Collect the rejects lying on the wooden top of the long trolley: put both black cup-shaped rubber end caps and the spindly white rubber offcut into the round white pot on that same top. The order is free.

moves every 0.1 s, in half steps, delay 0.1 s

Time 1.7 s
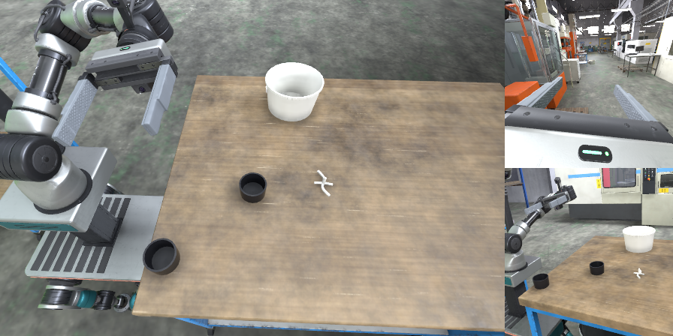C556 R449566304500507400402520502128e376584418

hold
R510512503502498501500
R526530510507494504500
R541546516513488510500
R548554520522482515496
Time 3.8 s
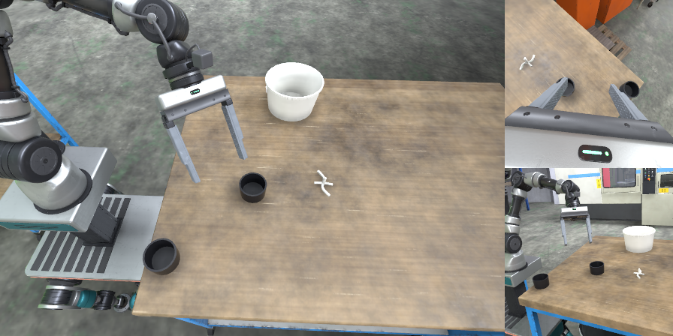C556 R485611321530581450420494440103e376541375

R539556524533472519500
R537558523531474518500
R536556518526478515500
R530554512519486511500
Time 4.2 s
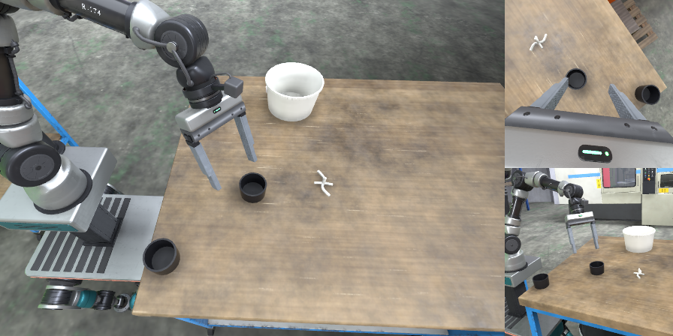C556 R492621326526592472431498427100e387540364

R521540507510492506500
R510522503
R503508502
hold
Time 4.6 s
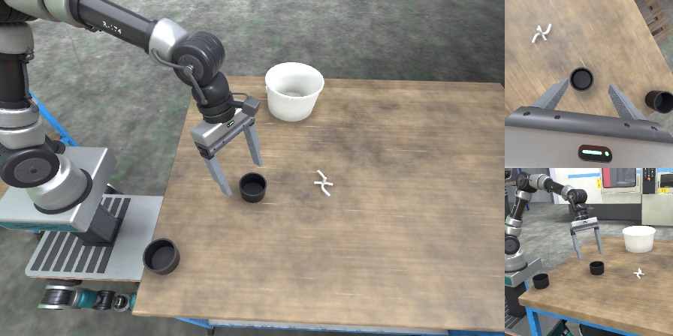C556 R495628327524595479435500424100e395542363

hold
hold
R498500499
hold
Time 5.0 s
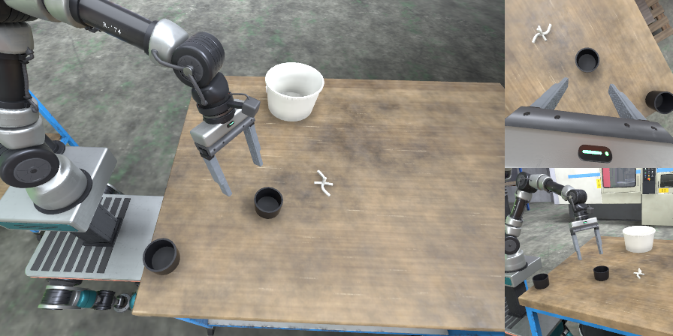C556 R495628327524595479435500424100e395542363

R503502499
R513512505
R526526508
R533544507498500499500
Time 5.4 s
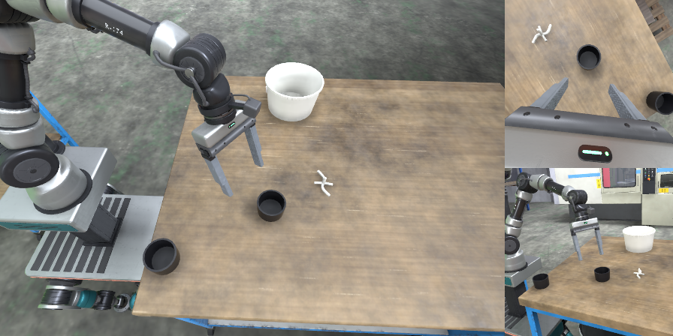C556 R497630328524595479435500424100e397544364

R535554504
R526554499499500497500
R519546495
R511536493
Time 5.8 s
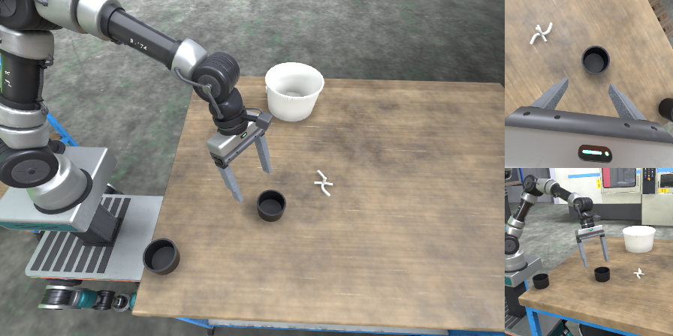C556 R502638328525595478435500424100e402547367

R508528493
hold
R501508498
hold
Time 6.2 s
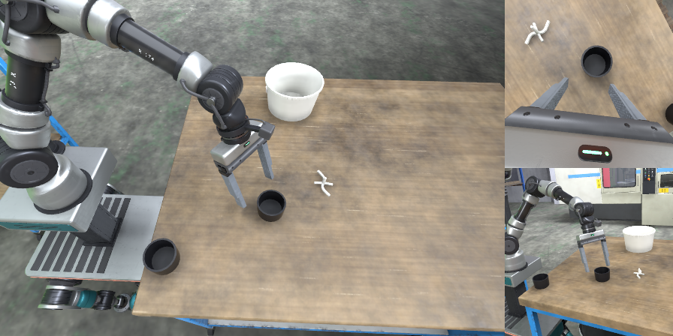C556 R503643327525594479435500424100e405549367

hold
hold
R501480494500498500500
R504458489500496500500
R507430479500490500500
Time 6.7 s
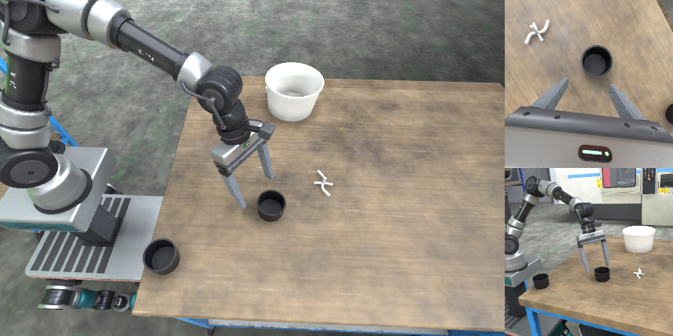C556 R503642327525594479435500424100e405549367

R513416473500486500500
R521424463500486500500
R528446458500486500500
R527484465500490500500
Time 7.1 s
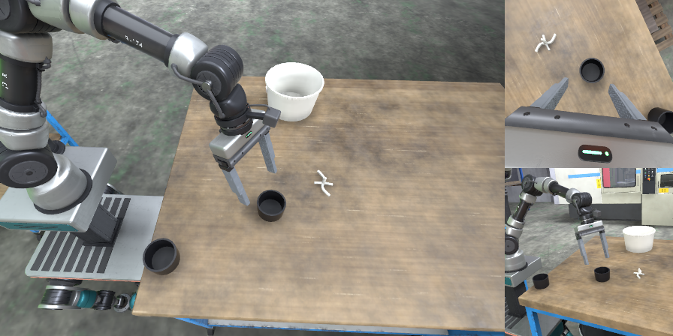C556 R506628321527594481442500419100e405547361

R522510478500492500500
R512518491
hold
R501504498
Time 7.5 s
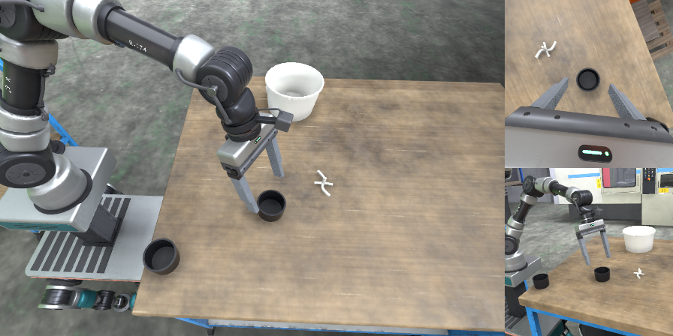C556 R509628317527594482445500416100e408548359

hold
hold
R506524497
R513546494
